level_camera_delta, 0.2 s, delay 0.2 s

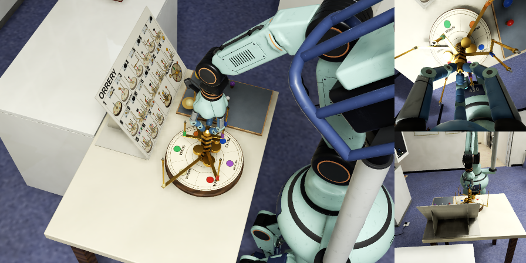R 78 1063 767, 0 100 0, 97 0 25, 13, tips 0 -15 147, 13 7 147, -12 7 147. Base. Camera 1265, 4 82 58, 100 -4 0

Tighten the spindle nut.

R500500500500398500502t500500500i501500500m499501500
